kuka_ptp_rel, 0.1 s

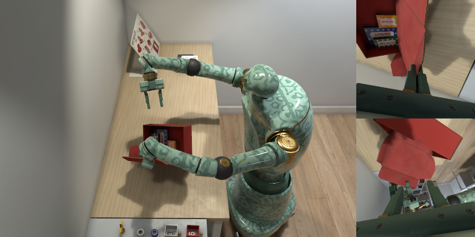R joints 114 21 -63 52 154 -119 -11, 629 -86 345, -5 66 -75, -100 -6 1, 50. L joints 112 20 -80 45 144 -110 42, 684 144 228, 4 -43 -90, 36 85 -39, 2. Torso joints 207. Base. Camera 682 1051 1389, -10 -70 -71, -99 16 -2

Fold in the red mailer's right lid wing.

R: PTP_REL {A1 0.01, A2 -0.04, A3 -0.01, A4 -0.07, A5 0.00, A6 -0.01, A7 -0.03}
L: PTP_REL {A1 0.60, A2 -1.67, A3 0.65, A4 -1.61, A5 -0.79, A6 -0.63, A7 -3.17}
L: GRIP(0.0)
